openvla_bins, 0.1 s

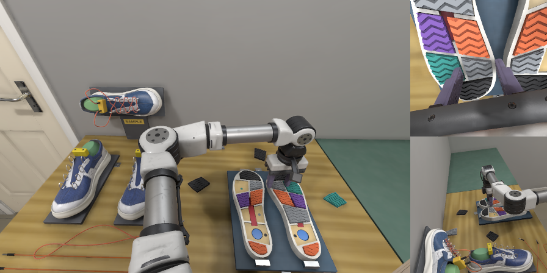R 251 160 628, 1 78 62, -100 6 -7, 52. Base. Camera 1372, 0 -78 -62

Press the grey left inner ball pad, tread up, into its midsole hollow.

128 128 128 128 128 128 132 128 128 128
